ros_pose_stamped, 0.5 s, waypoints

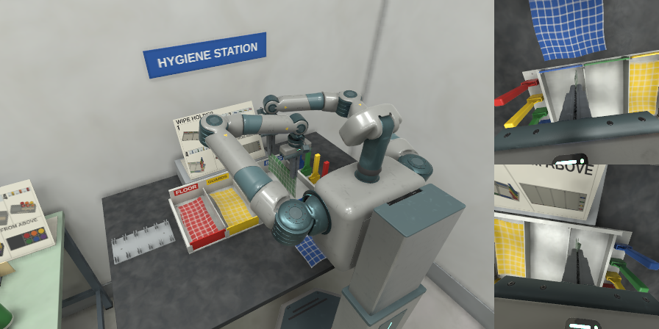R 644 -17 173, 0 0 -100, 1 -100 0, 2. L 438 -19 172, 0 0 -100, 0 100 0, 3. Base. Camera -380 573 982, 73 -33 -60, -43 -90 -4
right_pose: {position: {x: 0.6443, y: -0.0173, z: 0.1734}, orientation: {x: -1.000, y: -0.006, z: 0.001, w: 0.000}}
right_gripper: {position: 0.0025}
left_pose: {position: {x: 0.4381, y: -0.0190, z: 0.1724}, orientation: {x: 0.001, y: -1.000, z: 0.002, w: 0.001}}
left_gripper: {position: 0.0025}
base: {forward: 0.0000, left: 0.0000, turn_left: 0.000}

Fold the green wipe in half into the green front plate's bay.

right_pose: {position: {x: 0.6571, y: 0.0115, z: 0.1272}, orientation: {x: -1.000, y: -0.006, z: 0.000, w: 0.001}}
right_gripper: {position: 0.0040}
left_pose: {position: {x: 0.4506, y: 0.0097, z: 0.1272}, orientation: {x: 0.005, y: -1.000, z: 0.002, w: 0.001}}
left_gripper: {position: 0.0041}
base: {forward: -0.0001, left: 0.0001, turn_left: 0.000}
